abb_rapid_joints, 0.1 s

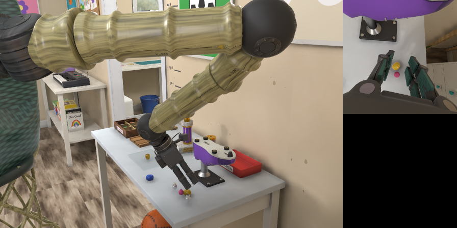R joints 115 73 15 140 25 74 134, 434 -462 827, 34 -37 -86, -72 -69 0, 39. Torso joints 749. Base. Camera -407 -877 1344, 84 46 -29, 48 -88 -3
MoveAbsJ [114.8,72.7,15.5,139.9,24.5,73.8,133.7], vmax, fine, tool0;
g_MoveTo 39.3;
Set_torso [748.6];
Set_base [0.0,0.0,0.0];

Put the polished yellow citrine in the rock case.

MoveAbsJ [112.2,71.4,16.4,137.9,23.7,72.4,135.0], vmax, fine, tool0;
Set_base [-0.1,0.0,0.0];
